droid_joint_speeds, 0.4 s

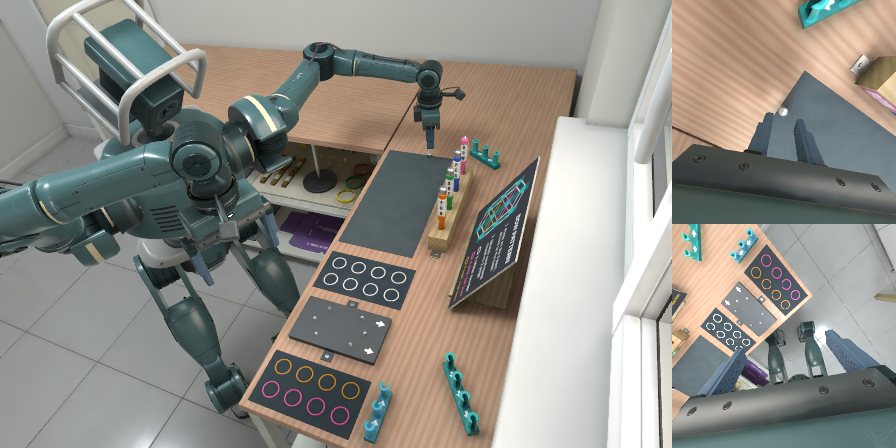R joints 133 13 -101 79 -49 97 -115, 416 -17 1100, 0 0 -100, 0 -100 0, 110. L joints 82 125 -92 88 95 -81 13, 118 690 821, 0 0 -100, 76 -64 0, 30. Torso joints 276. Base. Camera 955 -133 1638, -63 35 -69, 59 80 -13

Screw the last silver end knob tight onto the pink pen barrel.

[0.02, -0.01, 0.01, -0.04, 0.01, 0.03, -0.02, 0.00, 0.00, 0.00, -0.03, -0.01, 0.00, 0.02, 0.07, 0.73, -0.014, 0.000, 0.000, 0.000]
